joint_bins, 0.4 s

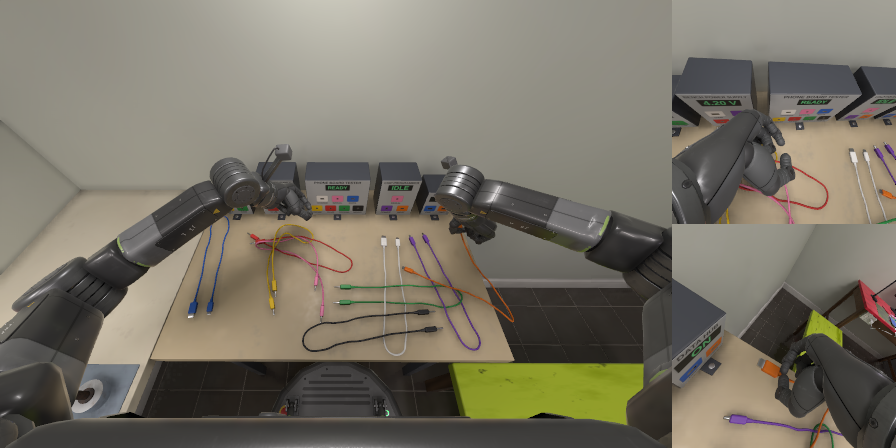R joints 71 51 -83 104 -131 108 -38, 459 -333 863, 9 5 -99, 1 -100 -4, 0, tips 17 38 107, 21 52 109, 7 45 62, -10 43 56, -22 42 51. L joints 51 38 -53 107 -125 69 -97, 487 63 912, -16 -65 -74, -93 -16 34, 5, tips 17 -33 106, 18 -61 107, 6 -43 74, -10 -40 66, -22 -39 59. Torso joints 300. Base. Head 0 50. Camera 87 0 1384, 61 0 -79, 0 -100 0

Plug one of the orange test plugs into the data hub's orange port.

132 126 122 126 131 127 132 0 128 128 128 128 128 128 128 128 128 128 128 128 128 128 128 128 128 128 128 128 128 128 13 128 128 128 128 128 128 128 128 128 128 128 128 128 128 128 128 128 128 128 128 128
